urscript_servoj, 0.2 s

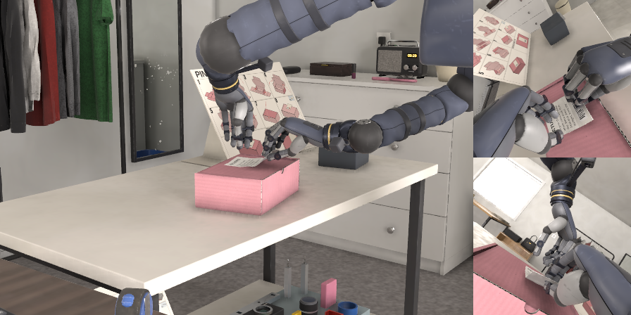R joints 29 24 -82 95 -59 -56 101, 518 24 105, 71 22 -67, 64 20 74, 0, tips 15 40 123, 21 51 125, 5 54 124, -13 51 121, -27 52 109. L joints 60 27 -73 77 80 -60 -24, 565 63 130, -11 9 -99, -38 92 13, 20, tips 15 -30 124, 21 -64 125, 4 -64 125, -13 -65 122, -28 -66 110. Torso joints 788. Base. Camera -440 1198 413, 66 -73 -21, -74 -67 0
servoj([0.5082, 0.4127, -1.4329, 1.6623, -1.0330, -0.9832, 1.7643]) # right
rq_move(255) # right
set_thumb([0.015, 0.040, 0.123]) # right
set_index([0.021, 0.051, 0.125]) # right
set_middle([0.005, 0.054, 0.124]) # right
set_ring([-0.013, 0.051, 0.121]) # right
set_little([-0.027, 0.052, 0.109]) # right
servoj([1.0546, 0.4764, -1.2772, 1.3391, 1.3925, -1.0474, -0.4247]) # left
rq_move(203) # left
set_thumb([0.015, -0.030, 0.124]) # left
set_index([0.021, -0.064, 0.125]) # left
set_middle([0.004, -0.064, 0.125]) # left
set_ring([-0.013, -0.065, 0.122]) # left
set_little([-0.028, -0.066, 0.110]) # left
set_torso([0.788])
set_base([0.000, 0.000, 0.0000])

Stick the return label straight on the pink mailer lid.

servoj([0.5049, 0.4107, -1.4382, 1.6524, -1.0432, -0.9839, 1.7762]) # right
set_thumb([0.015, 0.043, 0.122]) # right
set_index([0.021, 0.048, 0.123]) # right
set_middle([0.005, 0.052, 0.123]) # right
set_little([-0.027, 0.051, 0.109]) # right
servoj([1.0438, 0.4642, -1.2828, 1.3270, 1.3858, -1.0350, -0.4304]) # left
set_thumb([0.015, -0.029, 0.124]) # left
set_torso([0.789])
set_base([0.000, 0.000, -0.0001])
